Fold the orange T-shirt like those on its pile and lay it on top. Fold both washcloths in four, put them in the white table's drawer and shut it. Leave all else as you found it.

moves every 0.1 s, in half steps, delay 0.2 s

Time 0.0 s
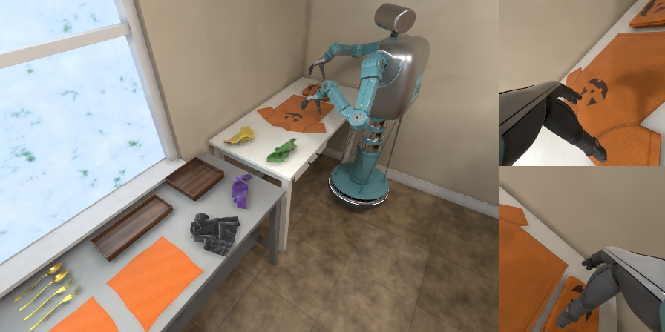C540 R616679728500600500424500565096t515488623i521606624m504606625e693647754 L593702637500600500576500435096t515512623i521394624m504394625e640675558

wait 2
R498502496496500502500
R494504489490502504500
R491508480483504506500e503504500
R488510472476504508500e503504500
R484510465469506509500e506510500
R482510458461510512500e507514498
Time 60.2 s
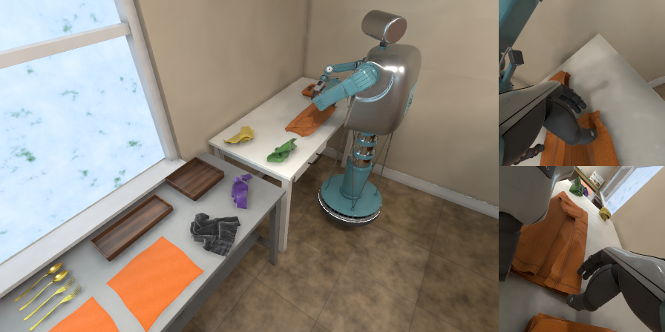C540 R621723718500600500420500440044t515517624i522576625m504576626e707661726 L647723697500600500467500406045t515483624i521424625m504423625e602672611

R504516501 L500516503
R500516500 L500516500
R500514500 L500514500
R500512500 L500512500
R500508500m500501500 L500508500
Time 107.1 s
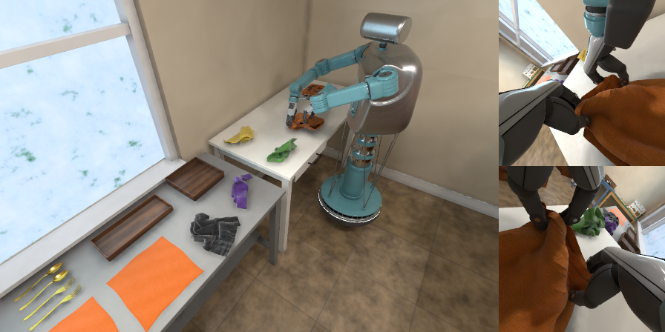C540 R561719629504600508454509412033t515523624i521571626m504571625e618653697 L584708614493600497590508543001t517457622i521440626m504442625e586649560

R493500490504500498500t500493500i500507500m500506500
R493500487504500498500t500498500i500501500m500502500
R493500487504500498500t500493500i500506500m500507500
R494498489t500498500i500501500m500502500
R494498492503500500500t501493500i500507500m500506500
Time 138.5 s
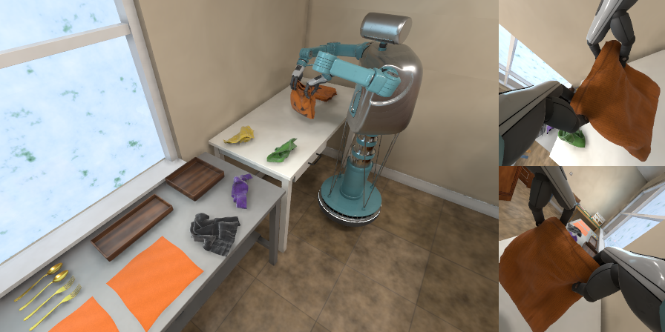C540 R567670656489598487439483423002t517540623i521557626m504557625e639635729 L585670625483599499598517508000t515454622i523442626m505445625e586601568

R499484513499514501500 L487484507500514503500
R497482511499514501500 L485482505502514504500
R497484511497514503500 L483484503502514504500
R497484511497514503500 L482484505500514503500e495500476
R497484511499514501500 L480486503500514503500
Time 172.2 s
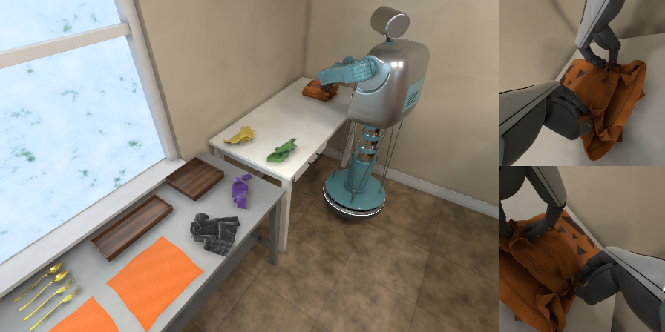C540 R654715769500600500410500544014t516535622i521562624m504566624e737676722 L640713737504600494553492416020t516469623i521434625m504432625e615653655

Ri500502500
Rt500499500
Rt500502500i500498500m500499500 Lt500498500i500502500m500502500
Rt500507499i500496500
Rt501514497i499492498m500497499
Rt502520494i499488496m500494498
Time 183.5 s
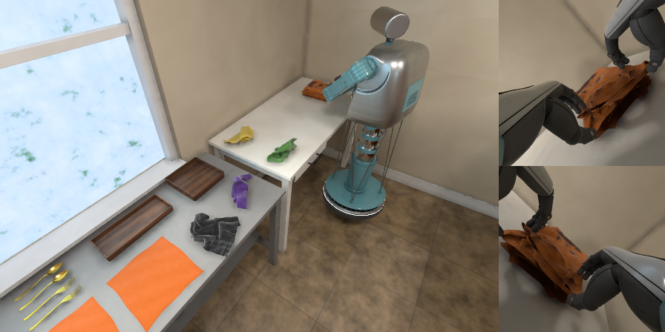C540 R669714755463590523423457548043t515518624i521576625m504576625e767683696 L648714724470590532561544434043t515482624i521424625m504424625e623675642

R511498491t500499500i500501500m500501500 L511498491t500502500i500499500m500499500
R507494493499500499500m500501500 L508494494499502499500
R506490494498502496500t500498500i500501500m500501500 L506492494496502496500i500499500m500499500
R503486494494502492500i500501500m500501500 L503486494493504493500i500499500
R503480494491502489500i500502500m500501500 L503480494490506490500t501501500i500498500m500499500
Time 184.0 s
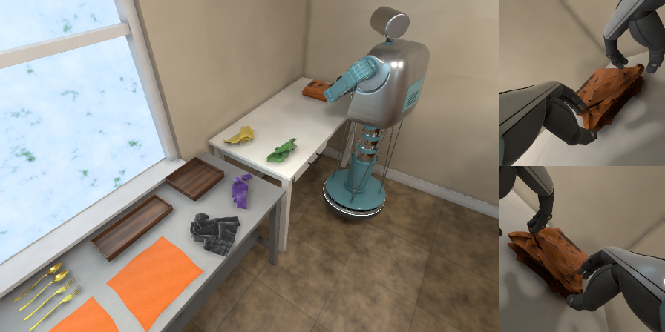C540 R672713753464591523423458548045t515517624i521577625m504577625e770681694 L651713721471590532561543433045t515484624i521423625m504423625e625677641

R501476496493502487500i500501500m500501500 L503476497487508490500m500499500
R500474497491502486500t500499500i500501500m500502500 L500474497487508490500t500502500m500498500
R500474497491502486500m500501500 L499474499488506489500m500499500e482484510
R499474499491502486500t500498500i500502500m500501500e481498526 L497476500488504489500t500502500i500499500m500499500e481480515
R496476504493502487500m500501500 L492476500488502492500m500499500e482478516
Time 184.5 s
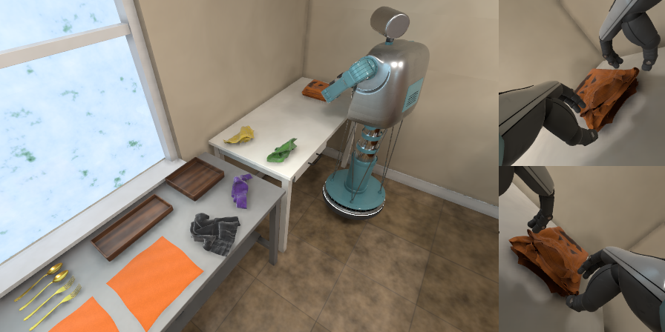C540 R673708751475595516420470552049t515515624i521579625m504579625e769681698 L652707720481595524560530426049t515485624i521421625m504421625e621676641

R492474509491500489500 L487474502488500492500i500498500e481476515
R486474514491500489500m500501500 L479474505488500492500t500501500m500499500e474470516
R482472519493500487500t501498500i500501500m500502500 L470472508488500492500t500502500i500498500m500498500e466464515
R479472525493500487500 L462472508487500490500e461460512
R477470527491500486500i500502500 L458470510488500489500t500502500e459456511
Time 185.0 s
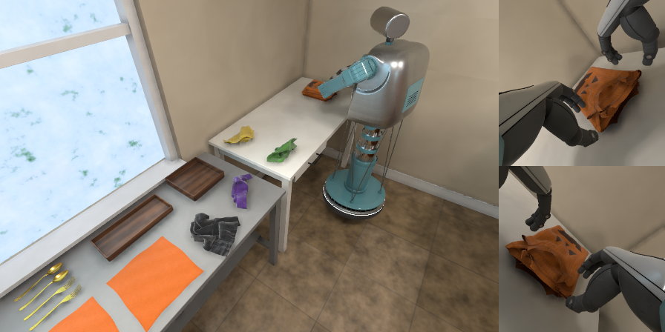C540 R672701753486599509418483555052t515514624i521580625m504580625e763680707 L649701720489599513561517422052t515487624i521419625m504420625e616669645

R474470530493500487500t500499500m500501500 L454472511490500490500i500499500m500499500e458454510
R471472530491500489500t500498500m500501500 L452474512488500492500i500499500m500499500e459454508
R472474529493500490500m500501500 L454474511488500492500t500501500i500499500m500499500e463454507
R477474527494500492500i500502500m500502500 L456476511491500492500t500502500i500498500m500498500e468456505
R479478525494500492500 L461480509493500493500e475468501
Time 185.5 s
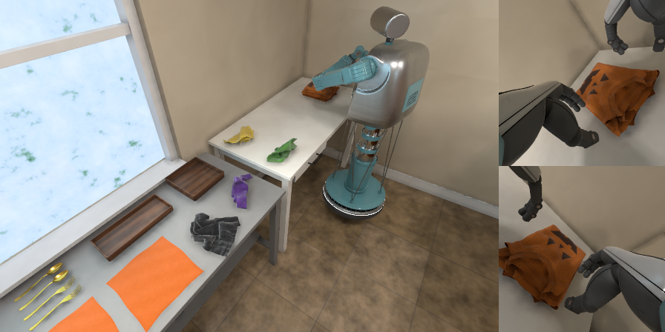C540 R665693760497600501417497556056t515511624i521582625m504582625e749675720 L637693722498600503561503421056t515489624i521418625m504418625e605658648

R482484522496500493500t500499500 L468484508493500496500
R486488517498500496500m500501500 L478488506494500497500
R490492510500500497500t500499500 L486492503
R496496504499500499500 L493496502
hold
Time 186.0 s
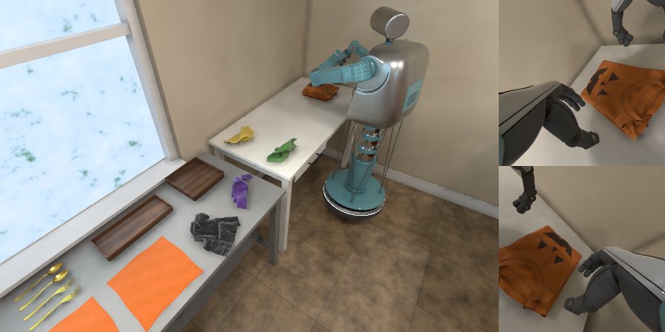C540 R661689766504600498417504555059t515510624i521584625m504584625e739671727 L629689724503600496561495421059t515490624i521416625m504416625e599650648

hold
hold
B499501500
B496504501
B492508502
B488512503
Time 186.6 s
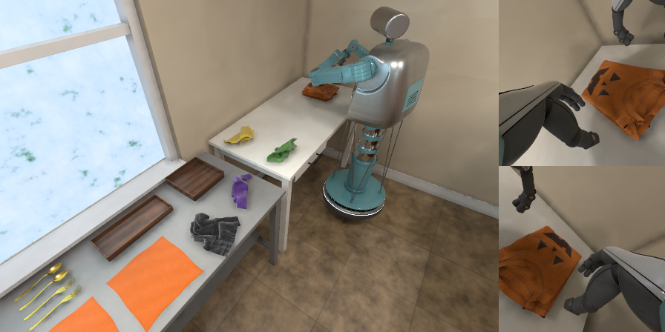C540 R661688766504600497417505555059t515510624i521584625m504584625e738670727 L628688724503600496561495421059t515490624i521416625m504416625e599650648

B484516504
B480520504
B476524505
B472527506
B469531507
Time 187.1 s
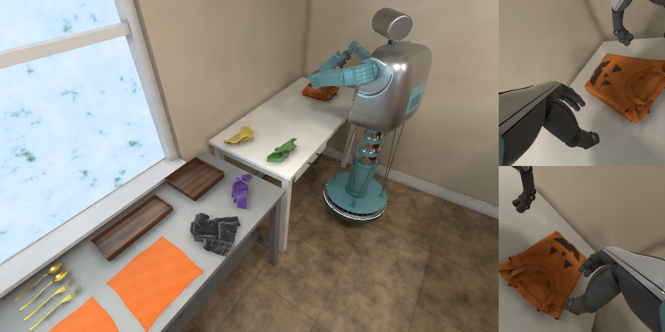C540 R658689755504600497416505554059t515510624i521584625m504584625e736670717 L626688713503600496562495422059t515490624i521416625m504416625e598650636

B466534507
B463537508
B460539509
B458541509
B456544510
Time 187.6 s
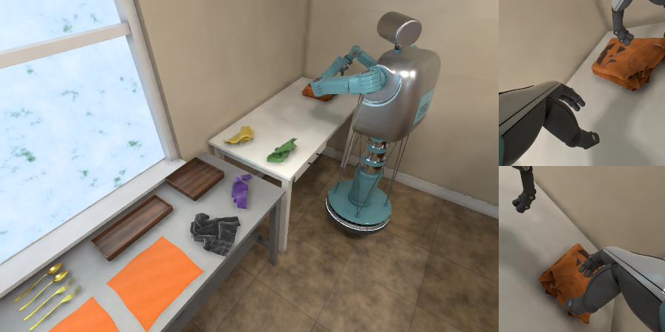C540 R653688729504600497415505552059t515510624i521584625m504584625e732670693 L622688686503600496564495424059t515490624i521416625m504416625e596650609

B454546510
B452547511
B450548511
B450549511
B449550511
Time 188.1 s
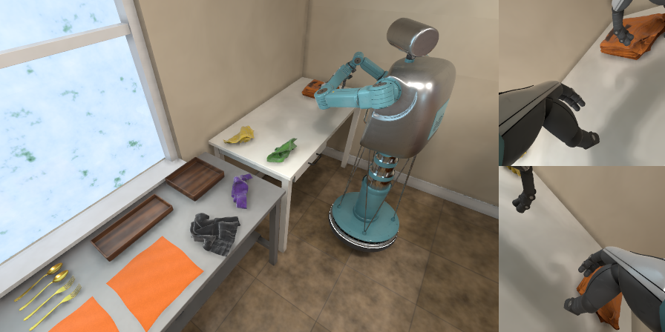C540 R647688692504600497413505549059t515510624i521584625m504584625e727670659 L618688648503600496567495426059t515490624i521416625m504416625e594650569

B449550511
B449550511
B450550511
B450549511
B451548511
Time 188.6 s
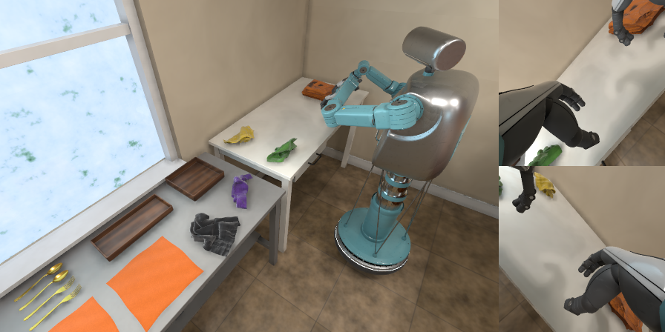C540 R642688650504600498411505545059t515510624i521584625m504584625e723670621 L615688604503600497570495429059t515490624i521416625m504416625e595650525

B453546510
B455545510
B457543510
B459540509
B461538508
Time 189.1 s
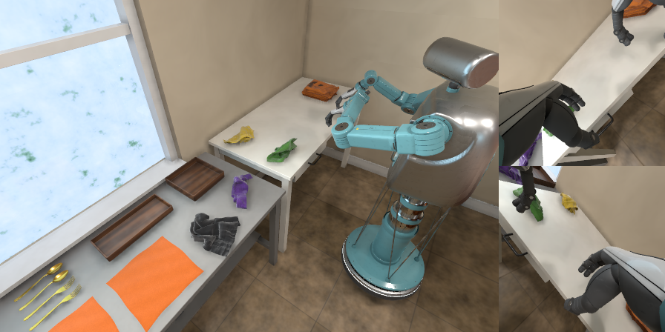C540 R639688610505600498409505541059t515510624i521584625m504584625e721670584 L614688563503600497573496432059t515490624i521416625m504416625e597650483

B464535508
B468532507
B471529506
B474526506
B478522505
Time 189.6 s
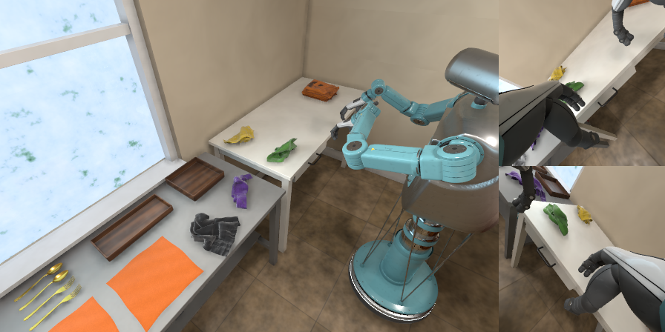C540 R638688578505600498408505538059t515510624i521584625m504584625e721670555 L614688531503600497575496435059t515490624i521416625m504416625e600650451

B482518504
B486514503
B490510502
B494506501
hold
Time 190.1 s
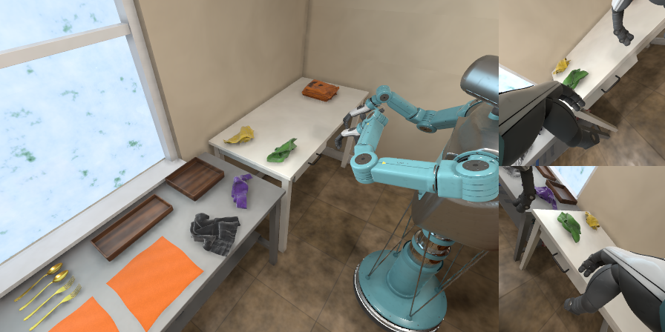C540 R637688561505600498407505537059t515510624i521584625m504584625e721670540 L615688513503600497577496436059t515490624i521416625m504416625e602650433

hold
hold
R500504500 L500504500
R500512500e500510503 L500512500e506530500
R500526500e500524506 L500526500e510554501
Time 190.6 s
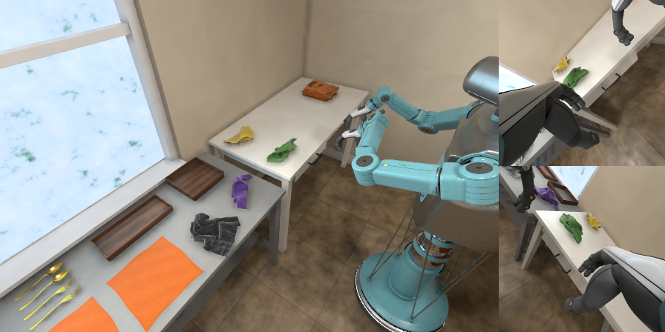C540 R637688559505600498407505537059t515510624i521584625m504584625e721670538 L615688511503600497577495436059t515490624i521416625m504416625e602650430

R499538501e500536508 L500538500e509568503
R499544499e502542507 L499544501500500500500e507572504
R499552499e503546506 L497554500e509576503
R500552500499500499500e502546504 L500552500e507570504
R501546501e500544506 L500546500e504562504
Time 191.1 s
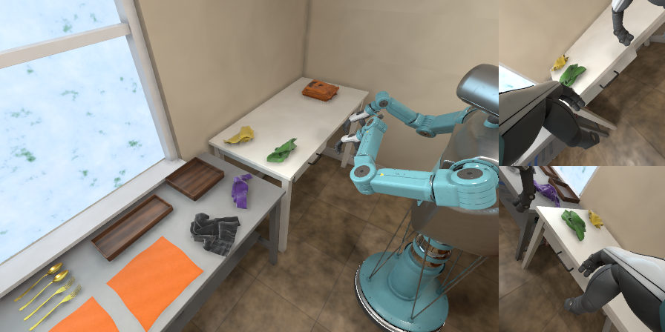C540 R637696559505600498407505537059t515510624i521584625m504584625e721678539 L615696511504600497577495436059t515490624i521416625m504416625e604663431

R500542500e502542507 L500542500500500500500e503558506
R500542500e502542507 L500542500e503558506
R500540500e500542508 L500540500e502556507
R499540501e500542508 L500540500e502558507
R499542501e500542508 L500542500e502558507
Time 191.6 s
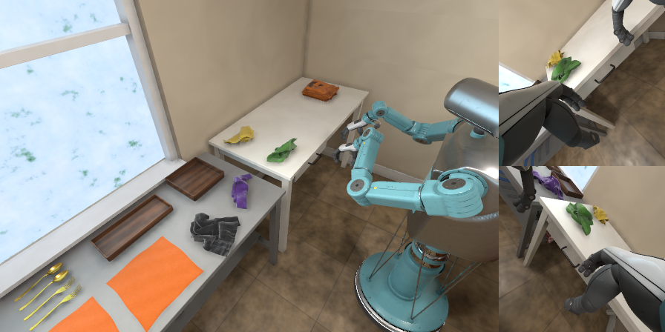C540 R637709559505600497407506536059t515510624i521584625m504584625e722690540 L615709511504600497577495436059t515490624i521416625m504416625e605681432

R500540500e500542508 L500540500e502556507
R500540500e502542507 L500540500e502556507
R500540500e502542507 L500542500e503558508
R500540500e502542510 L501540501e503558508
R500540500e502542510 L500538500e503558508
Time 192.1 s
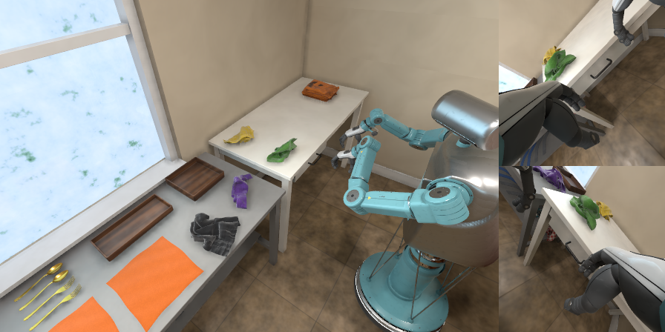C540 R637720559505600497407506537059t515510624i521584625m504584625e722701542 L615720511504600497577495436059t515490624i521416625m504416625e605696433

R500540500e502540510 L500540500e506560508
R501540499e503540511 L500540500e507560507
R501538499e503540511 L501538499e509560508
R500532500e502538513 L501532499e509558511
R500520500501500501500e500530514 L500522500e512552514
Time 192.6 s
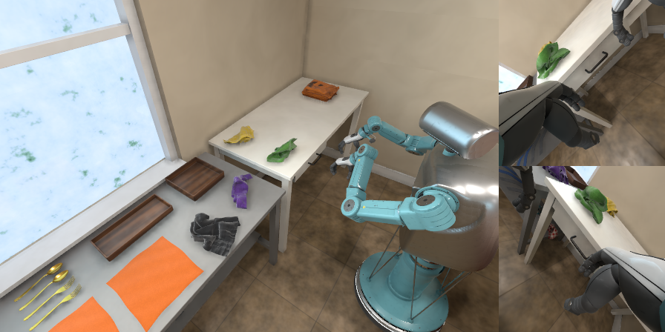C540 R637731559505600497407506537059t515510624i521584625m504584625e723712545 L615731511504600497577495436059t515490624i521416625m504416625e607712435

R500508500e502514510 L500510500e516534510
Le514514502
hold
hold
R500504500
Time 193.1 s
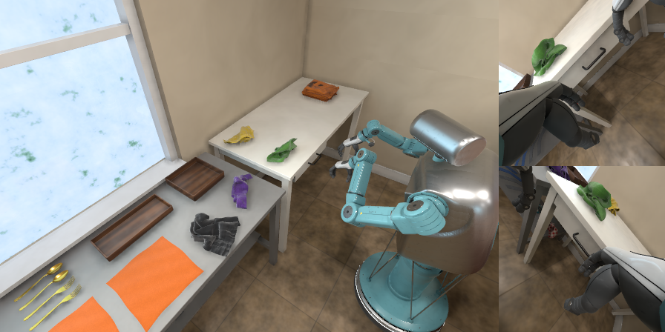C540 R637735559504600498407505537059t515510624i521584625m504584625e723718548 L615736511504600497577495436059t515490624i521416625m504416625e610723438

Rt500501500i500499500
R500502500501500501500m500499500 L499500499501500501500
R499502499503502506500 L497500497e487496496
R498502496504504510500t500503500i500498500 L494498492e479494493
R497504494507504515500t500511500i499494500m500497500 L488496486t500499500e477494489
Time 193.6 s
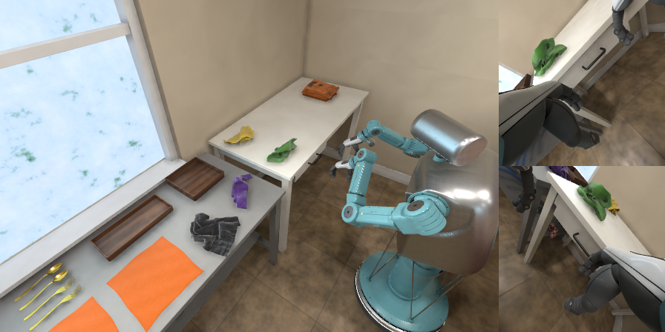C540 R637736559504600498407504537059t515510624i521583625m504584625e723718547 L615736511503600497577496436059t515490624i521416625m504416625e610723437

R493508493510506521500t500502500i500499500m500499500 L484494482501502501500e471492484
R491510492512508525500t501510499i500493499m500495499 L481492476i500501500m500501500e461488480
R490510490513508529500t500498500i500499500m500497500 L477490472501502501500e457486476
R491510489515508531500t500503500i500497500m500499500 L472490468e453484471
R490510488516510532500t500507499i500495500m500498500 L469488465501502501500e451482467
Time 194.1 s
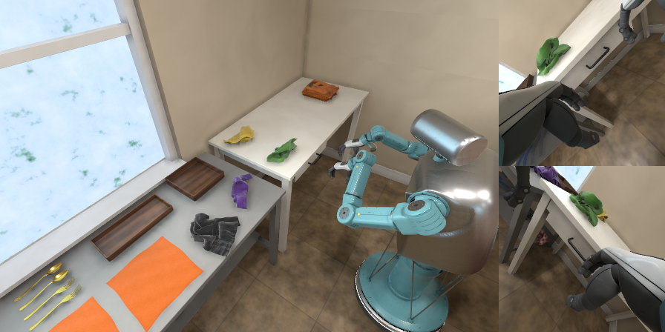C540 R635737558488599506410487541048t515517624i521579625m504581625e729722542 L611734507502600498576497435058t515490624i521416625m504416625e602721434

R487512488518510534500t500499500i500499500m500500501 L468488464501502501500i500501500e451480462
R487512490518508534500t500499500i500499500m500500501 L466486460503502503500t500499500m500501500e448474459
R487512490516508532500m500499500 L465486458503502503500e448472453
R487514490516508529500m500499499 L462486456500502503500e459480450
R487512490515506528500t500506499i500496499m500497499 L461486454500502503500e470490450
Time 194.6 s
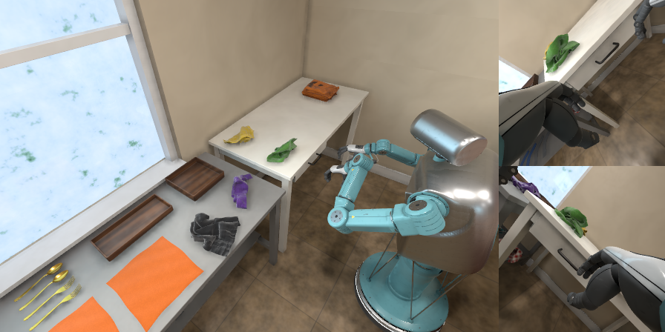C540 R631739555461589523422455543043t515519624i521575625m504579626e737732526 L603731498500600500575500434057t515489624i521418625m504417625e589716424

R487512493515504525500t500501500i500499500m500497500 L461486454503502503500t500499500
R484512496515504522500t500504500i500498500m500499500 L461486454503504503500m500501500
R479510499516504524500t500509499i500494500m500497500 L461484454i500501500
R476510502516504524500t500499500i500501500m500500501 L461484454501502501500
R475512503516504524500t500503500i500498500m500497500 L461484454503502503500t500499500
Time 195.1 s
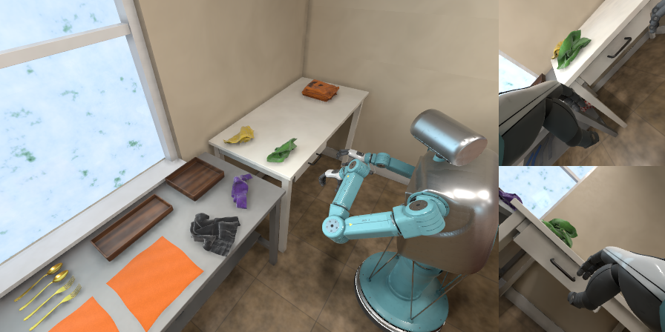C540 R627742554442573537438431539038t515522624i521573625m504576625e737740507 L593727486497600503573504432055t515488624i521418625m504418625e581713410

R472512504516504524500t500495501i500503500 L462486456503502503500m500501500
R468512505516504524500 L464486457502502504500i500501500
R466512506516504524500i500501500m500498500 L466486460
R466510506515504522500 L468488461501502501500t500499500e490480444
R468510508513502521500t499500500i500501500m500500501 L469490465501502501500m500501500
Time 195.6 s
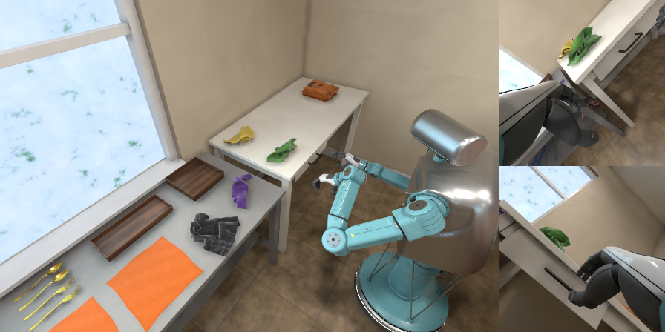C540 R619744555430552549457415529035t515523624i521572625m504573625e725745489 L582723474495600505572507431054t515488624i521419625m504419625e576710394

R470510508515502519500t500503500i500500501m500499500e445500491 L472490468501502501500i500501500
R473510508513504518500t500501500i500501500e455500504 L477490472501502501500
R476506508510504515500t500502500i500499500 L480492475501502501500t500499500
R479504508507502513500t500499500 L483494481
R483504506506500508500t500502500i500498500m500499500 L488494486501500501500i500501500
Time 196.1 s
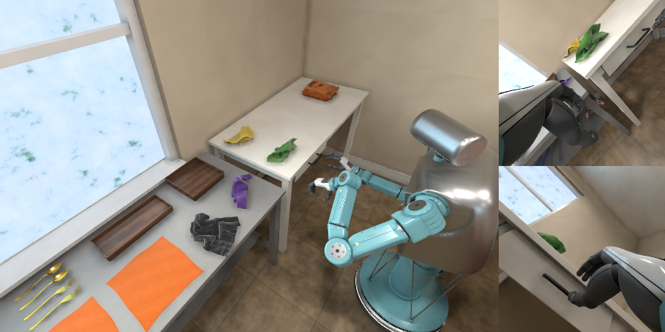C540 R610746557423531556475405518034t515523624i521573626m504572625e709746483 L574720465494600506570509429052t515487624i521420625m504420626e575706381

R489504503504500504500t500499500e489500514 L493498490
R494502500503502503500e497500511 L496498496
Rt500499500e500500506
hold
hold
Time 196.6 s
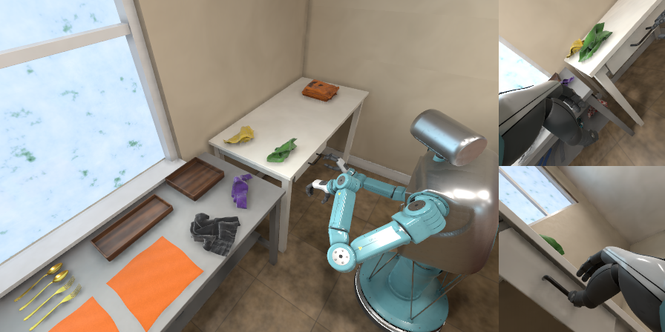C540 R607747559422522559482402513032t515523624i521571625m504570625e704746486 L571719461493599507570510429051t515486624i521421625m504420626e575704376

R497500503
R493502507
R488504510
R482506513e491500524
R479506516e488498533
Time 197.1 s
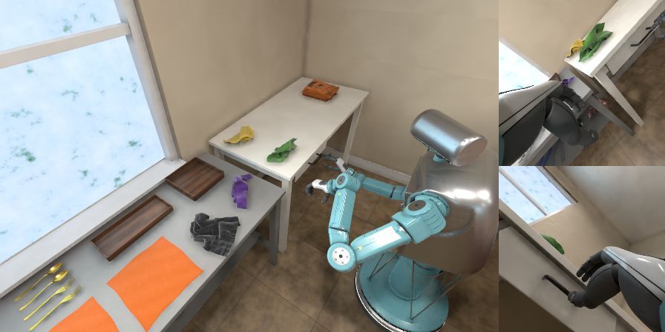C540 R605747560422522559482402513032t515523624i521571625m504570625e703746487 L571718461493599507570510429051t515486624i521421625m504420626e575704376

R475506518e484496534 L500500500
R475506518e482494533
R475508518e481494532
R478508518
R481506515
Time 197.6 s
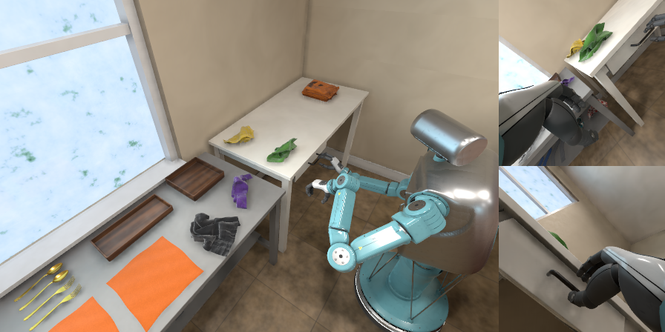C540 R599749564422522559482402513032t515523624i521571625m504570625e699745495 L571718461493599507570510429051t515486624i521421625m504420626e575704376

R485504510
R490502507
hold
hold
Rt500503500i500498500m500497500
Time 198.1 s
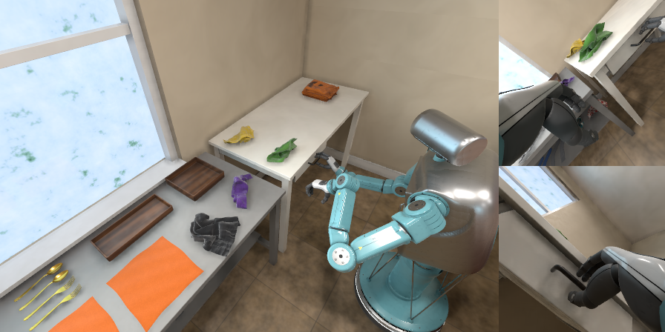C540 R595750567422522559482402513032t515523624i521571625m504570625e694743500 L571719461493599507570510429051t515486624i521421625m504420626e575704376

Rt500504500m500499500
Rt501515497i500491498m500495499
Rt500503500i500498500m500499500
Rt501510498i500494499m500495499
Rt499496501i500502501m500499500
Rt500502500i500498500m500499500
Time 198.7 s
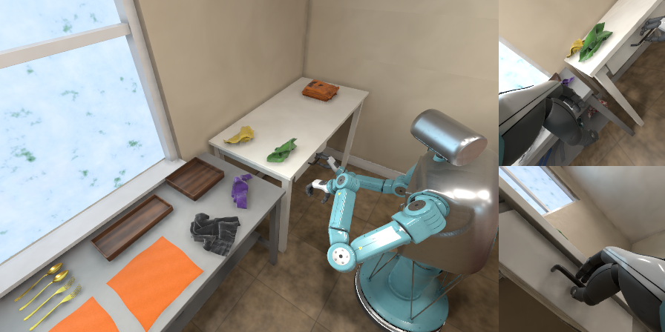C540 R595750567422522559482402513019t516532623i521565625m504567625e694743500 L571718461493599507570510429051t515486624i521421625m504420626e575704376

Rt499495501i500501501m500500501
Rt500499501i500499501m500499501
Rt500501500i500499500m500499500
Rt501512497i500493498m500496499
Rt500502499i500497499m500499499
Rt500507498i500494499m500497499
Rt502517494i499489496m500494498
